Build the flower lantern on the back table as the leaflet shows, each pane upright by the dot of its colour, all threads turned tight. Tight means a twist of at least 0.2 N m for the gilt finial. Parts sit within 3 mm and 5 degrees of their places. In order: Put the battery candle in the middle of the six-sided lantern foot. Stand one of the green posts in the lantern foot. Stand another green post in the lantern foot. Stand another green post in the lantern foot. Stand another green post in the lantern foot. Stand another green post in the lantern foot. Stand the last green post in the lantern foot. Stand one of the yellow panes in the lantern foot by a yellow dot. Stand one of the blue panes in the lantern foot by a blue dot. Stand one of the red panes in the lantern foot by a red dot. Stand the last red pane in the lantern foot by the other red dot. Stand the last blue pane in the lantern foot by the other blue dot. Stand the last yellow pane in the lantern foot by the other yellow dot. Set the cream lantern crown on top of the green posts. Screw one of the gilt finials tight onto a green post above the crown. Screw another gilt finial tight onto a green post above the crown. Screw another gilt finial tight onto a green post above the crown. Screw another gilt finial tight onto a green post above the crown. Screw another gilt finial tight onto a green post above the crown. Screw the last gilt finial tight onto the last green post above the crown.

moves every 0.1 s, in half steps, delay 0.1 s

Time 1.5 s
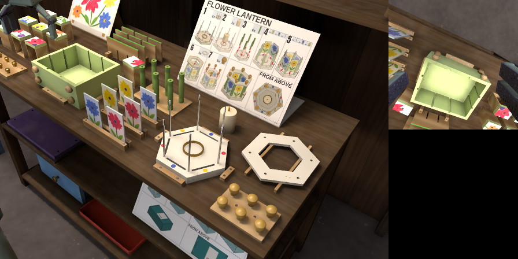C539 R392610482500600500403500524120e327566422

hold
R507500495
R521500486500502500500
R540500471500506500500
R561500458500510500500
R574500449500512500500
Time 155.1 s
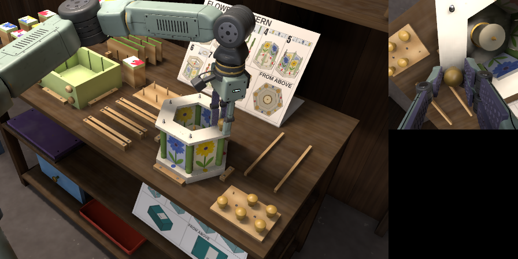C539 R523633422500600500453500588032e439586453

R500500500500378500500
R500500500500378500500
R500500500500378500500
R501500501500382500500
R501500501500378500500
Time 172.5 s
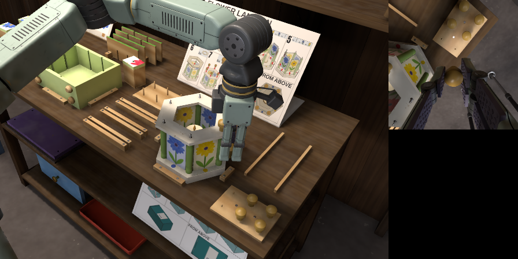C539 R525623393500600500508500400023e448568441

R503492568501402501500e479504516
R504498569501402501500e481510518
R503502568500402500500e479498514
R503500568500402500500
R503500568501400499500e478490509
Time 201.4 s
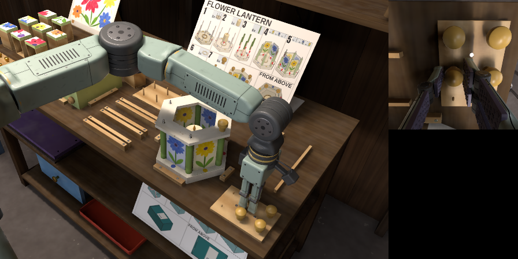C539 R543666393500600500440500420025e463593435

hold
hold
hold
hold
hold
R500482500
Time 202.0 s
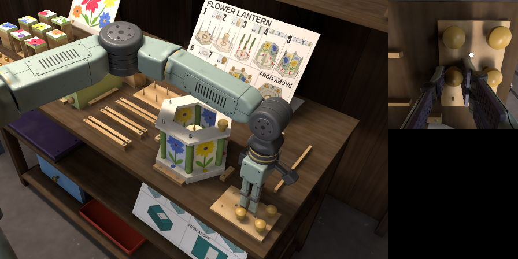C539 R543666393500600500440500420023e464593435

R500460500
R500428500500496500500
R500402500501486501500
R500382500500466503500
R500372500499446501500
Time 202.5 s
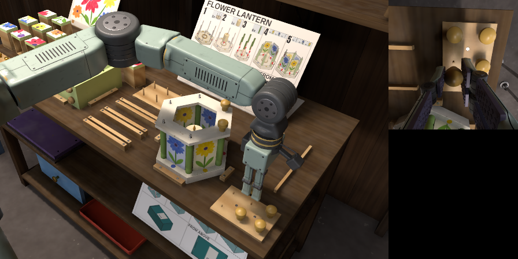C539 R543652393501600500443501418023e463586434

R497382500500428500500
R494402503500416500500
R479424511500406500500
R461446521499404501500
R449470529499400501500e458480534
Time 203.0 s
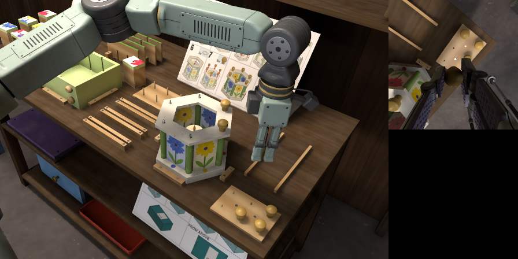C539 R541624393501600500507500400023e459570432

R445488531499402501500e455494540
R445500531500404503500e452500540
R442500531500402503500e451502539
R442500531499402501500e448502539
R442500534499402501500e448508539
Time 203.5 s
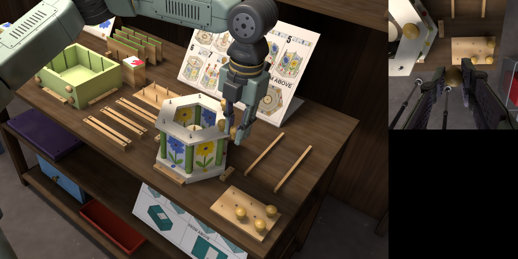C539 R526620401500600500583500445023e446566442

R442500534500402503500e445500533
R439502534501404501500e442506534
R438502532501410501500e442506531
R445506531499422501500
R461512521499442501500
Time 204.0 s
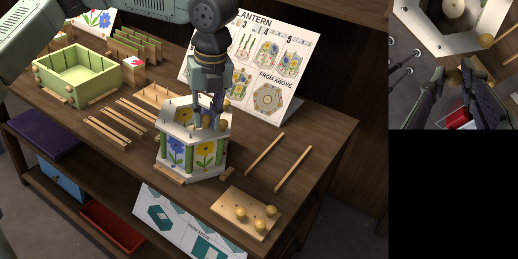C539 R510620410501600500596499529023e430568452

R478518512499462501500
R490514505500480500500
hold
hold
hold
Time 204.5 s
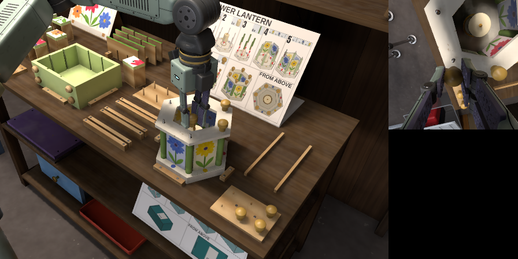C539 R504623413500600500581500558023e423566454

R500516503500500503500
R497532506
R496538504
R497534503
R500526500
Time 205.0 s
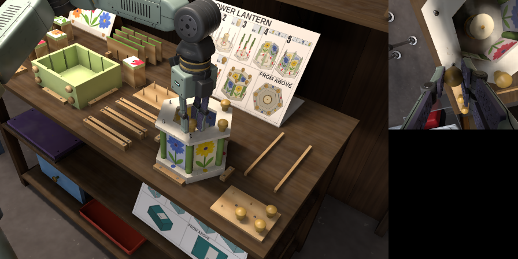C539 R504628414499600500581501558023e423568455

R500520500500508500500
R500514500500548500500
R500504500500592500500e509534508
R501502501500616500500
R503502500500620500500
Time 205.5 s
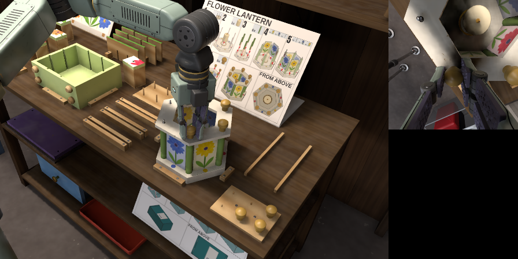C539 R504632414499600500596501528023e424573456

R503502500500620500500
R503502500500618500500
R501502499500618500500
R501502499500620500500e506534505
R501502499500622500500
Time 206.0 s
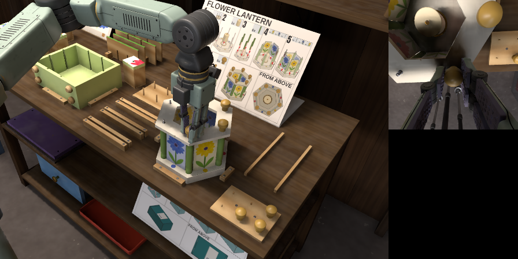C539 R504632414500600501569501428023e425580458

R501502499500620500500
R501502499500620500500
R501502499500620500500e500500500
R500502497500620500500e497494500
R500502497500620500500
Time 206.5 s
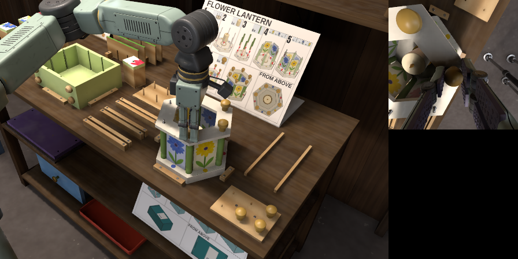C539 R504632414501600501466501406023e426585459

R500502497500622500500
R500502497500620500500e497494500
R499502499500618500500
R499502499500618500500
R499502499500618500500
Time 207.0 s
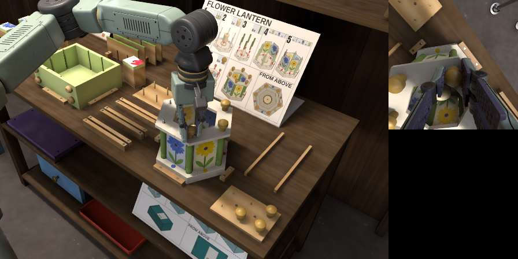C539 R504632414501600500401501487023e426586459

R499502499500620500500e499490499
R499502499500620500500e496484499
R499502499500620500500
R500502500500618500500e503504500
R500502500500618500500e499488499
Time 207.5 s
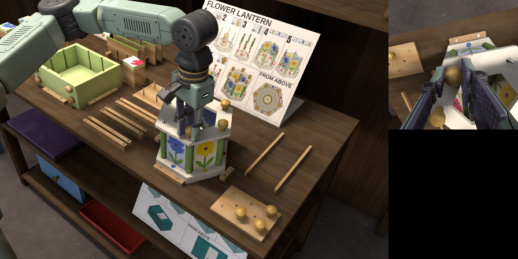C539 R504632414500600499444501583023e426586459

R500502500500620500500
R500502500500612500500
R500502500500572500500
hold
R500502500500504500500
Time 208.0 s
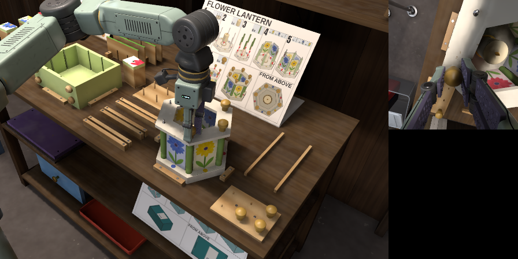C539 R504633414499600500534501594023e427587459

hold
hold
R500502500500498500510
R500502500500498500509
R500502500
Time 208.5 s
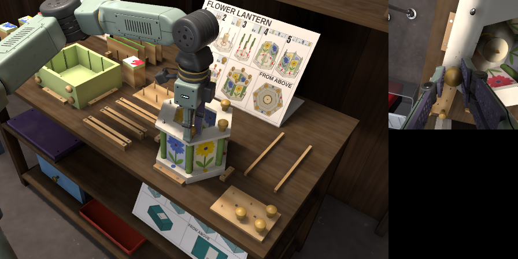C539 R504633414499600500536501593024e427587459

hold
R500500500500492500500
R500500500500450500500
R500500500500406500500
R500498500500384500500
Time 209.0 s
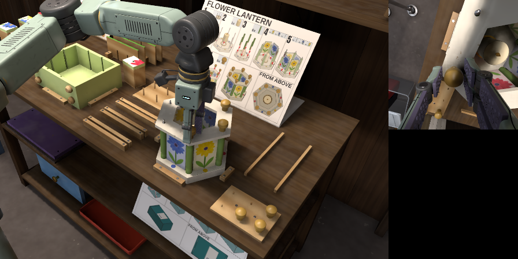C539 R504633414499600499522501598032e426587459

R500498500500378500500
R500500500500380500500
R501500499500380500500
R501498499500378500500
R500498500500380500500
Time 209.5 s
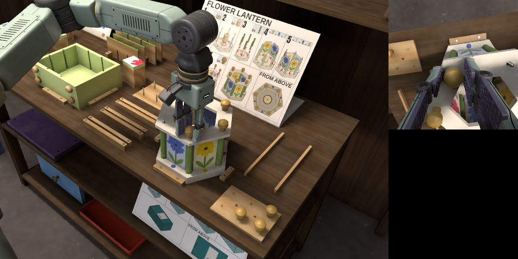C539 R504633414500600500423500564032e425579458

R500500500500378500500
R501500501500380500500
R501500501500378500500
R500498500499378499500e497490497
R500498500500380500500e497496500
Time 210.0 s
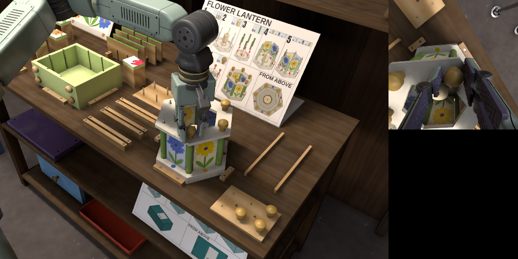C539 R504633414500600500409500459032e423571456

R500500500500378500500e501504501
R500500500500378500500e501504501
R500500500500382500500
R500500503500380500500e501500499
R500498500500382500500e500502500
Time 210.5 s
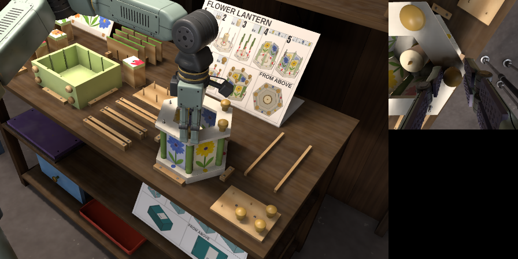C539 R504632414500600500485500401032e423570455

R500500500500378500500e500500500
R499500501500378500500e503500500
R500500500500380500500e500498500
R500500500500386500468e500508503
R500500500500430500500
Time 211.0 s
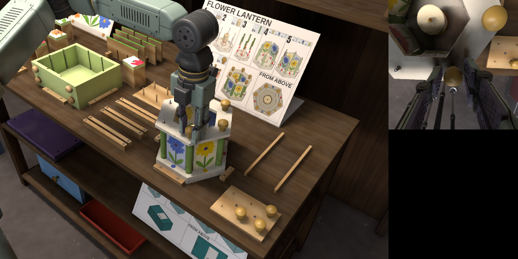C539 R504632414500600501588500452032e424570456

R500500500500476500500
hold
hold
hold
R500500500500508500500
